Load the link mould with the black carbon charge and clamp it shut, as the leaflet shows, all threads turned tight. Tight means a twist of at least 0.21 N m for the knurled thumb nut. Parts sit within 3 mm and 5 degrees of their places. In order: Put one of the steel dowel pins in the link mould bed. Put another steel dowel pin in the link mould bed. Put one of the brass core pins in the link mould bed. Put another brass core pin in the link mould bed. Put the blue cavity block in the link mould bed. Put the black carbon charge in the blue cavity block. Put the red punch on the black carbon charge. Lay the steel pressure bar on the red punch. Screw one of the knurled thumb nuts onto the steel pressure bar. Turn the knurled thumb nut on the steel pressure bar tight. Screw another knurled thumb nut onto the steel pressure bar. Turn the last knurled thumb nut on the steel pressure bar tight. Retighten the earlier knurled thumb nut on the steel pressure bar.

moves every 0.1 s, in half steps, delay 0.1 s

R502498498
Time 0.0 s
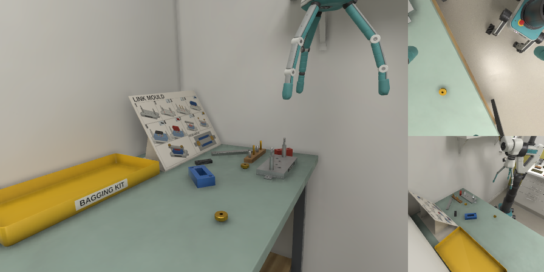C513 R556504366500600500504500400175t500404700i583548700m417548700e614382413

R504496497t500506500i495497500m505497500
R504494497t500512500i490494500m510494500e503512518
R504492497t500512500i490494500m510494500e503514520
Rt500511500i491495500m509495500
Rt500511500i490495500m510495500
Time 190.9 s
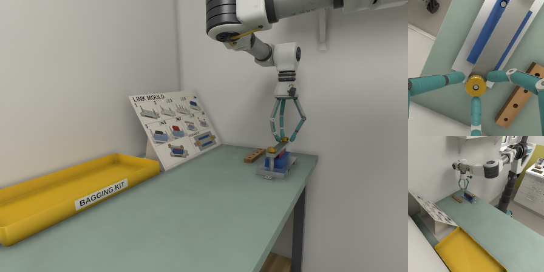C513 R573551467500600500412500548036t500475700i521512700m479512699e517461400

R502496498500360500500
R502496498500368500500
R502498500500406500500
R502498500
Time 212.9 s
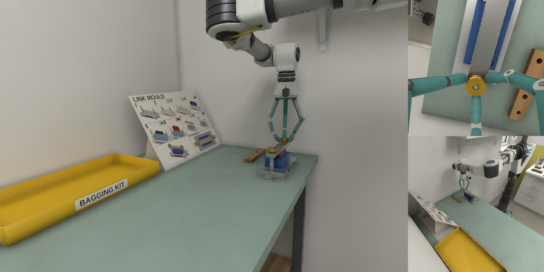C513 R573552467500600499436500577029t500479699i518510699m482511699e517460400

R502498498500624500500t500514496i481490493m518489493
R504496497500638500500
R504496499500642500500i482492494m516488494
R502496500500644500500i481493494m515487494
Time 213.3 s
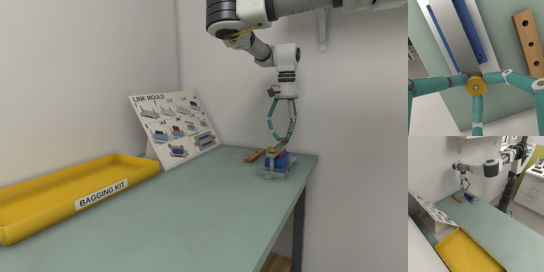C513 R573552467500600499502501600024t500482698i517508699m486512698e517459400

R502496498500646500500m514486494e500504500
R502496498500638500500
R502498498500598500500i480496493m513485494
Ri479499494m511483495
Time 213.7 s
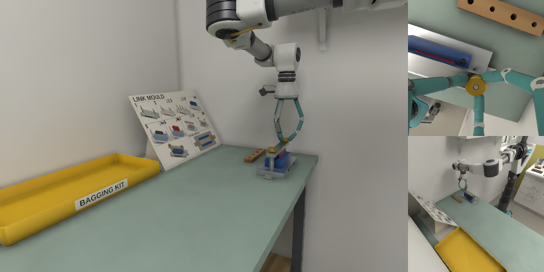C513 R573552467500600500576501565024t500482698i518505699m487513698e517459401

Rt500511497i479501494m508481495
R504496497500504500500t500510497i481503495m507480495
Rt500509498i483505496m506480495
Rt500508498i484506497m505481496
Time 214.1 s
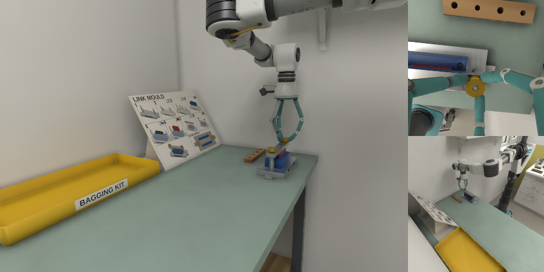C513 R573552468500600500584500554023t500481698i516505698m487514699e517459401

R503496495500502500500t500511497i481504495m509477494
R503498495500510500500t500521492i470496488m520471487
R503498495500516500500t500527489i466485484m528469482
R501498496500516500500t500528489i470480485m529469482
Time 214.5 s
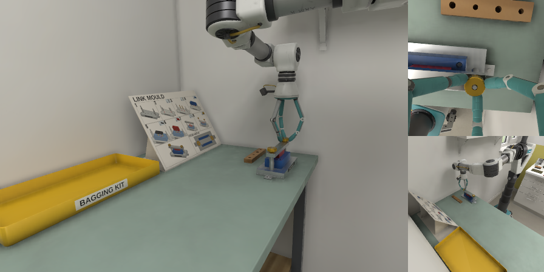C513 R573552468500600500586500552023t500481698i510513698m486511699e517459401

Ri471480485m528469482
hold
Ri471481485
hold
Ri472480486m527469483
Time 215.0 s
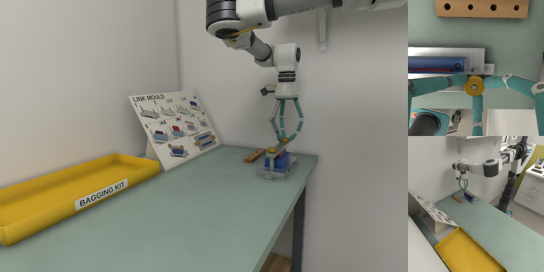C513 R573552468500600500588500547022t500481698i511511698m486511698e517459401

R501496494500508500500
R501496494500516500500
R499496494498522500500
R499498496498522500500i472481486m525468483
R499498496
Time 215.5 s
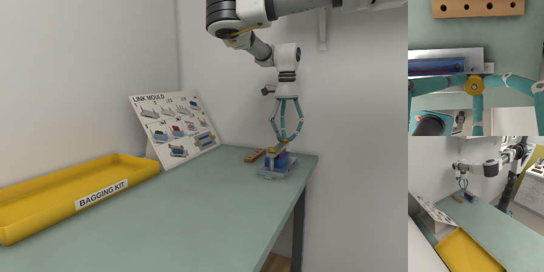C513 R573552468500600500591500540022t500480698i513510698m488511698e517458401

R499498496500508500500
hold
Ri472482486m523467483
hold
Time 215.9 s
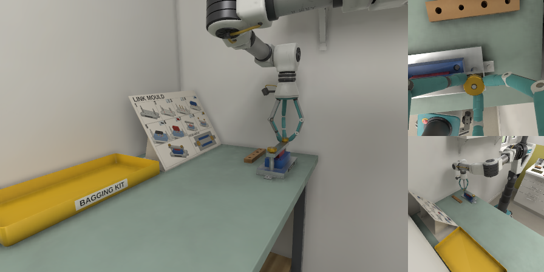C513 R573552468500600500594500534022t500480698i513509698m488511698e517458401

hold
R497496496500508500500t500529489i473482487m522466483
R497496496500514500500
R497498496500514502500
hold
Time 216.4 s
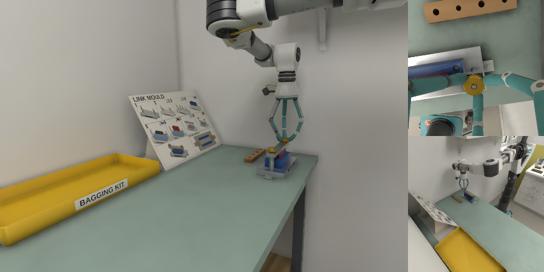C513 R573552468501600500595500530022t500480698i513509698m488511698e517458401

Ri474483488m521465483
hold
R497496496
Rt500522492i480487491m520477488
Rt500508498i493496498m506491497
Rt500499500i501500500m499500500
R497496496i501500500m498500500
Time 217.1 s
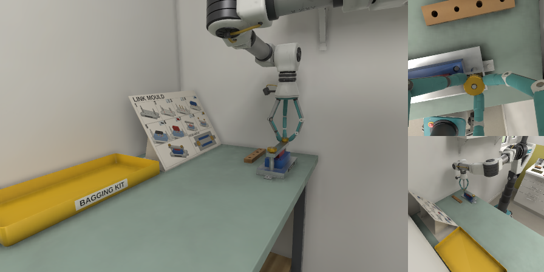C513 R573552468500600500596500527024t500479698i514509698m488512698e517458401

Rt500498500i501500500m497499500
Rt500498500i501500500m498499500
R500494498t500494500i506503500m493501500
R502476498t500494501i509505500m490502500
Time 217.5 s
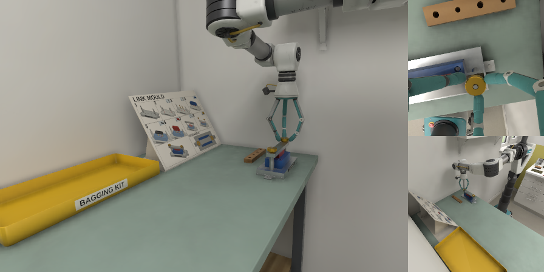C513 R573552467500600500596500527030t500477698i517511699m485513699e517458401

R499454492t500496501m490502501
R484436468t500498501i504502501m495501501
R465436439
R443460409
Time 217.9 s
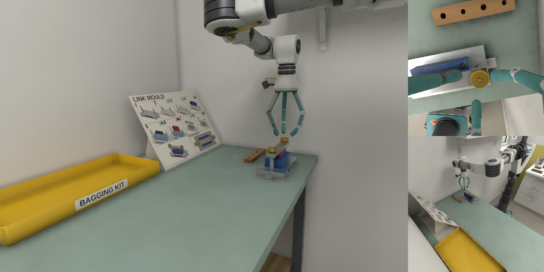C513 R571544465500600500596500528046t500471699i525515699m475515700e516458398

R432490390m500499500
R429514387
R434524394
R448522414
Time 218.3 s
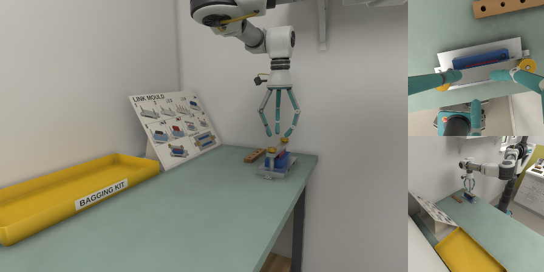C513 R559543447500600501596500528046t500471699i525515700m474515700e509456377

R463516438
R480508467
R494504487
hold
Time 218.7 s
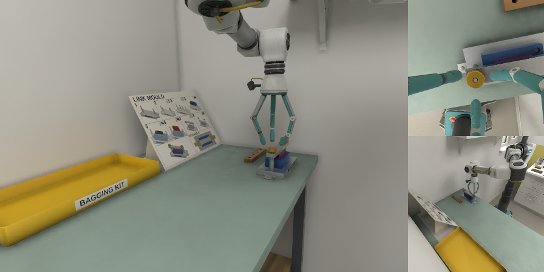C513 R553545436500600500596500527046t500471700i525515700m474515700e508455361

hold
hold
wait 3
R504498501
hold
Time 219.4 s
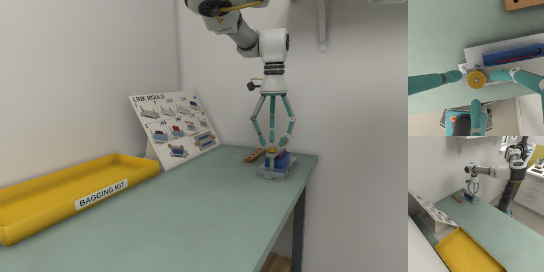C513 R553546436500600500596500527046t500471700i525515700m474515700e507455361

hold
hold
R504498499
R504504499
R504522499
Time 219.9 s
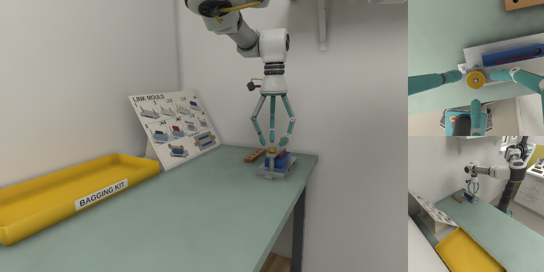C513 R553546436500600500596500528046t500471700i525515700m474515700e508455361

R504538499500500498500
R504534499
hold
hold
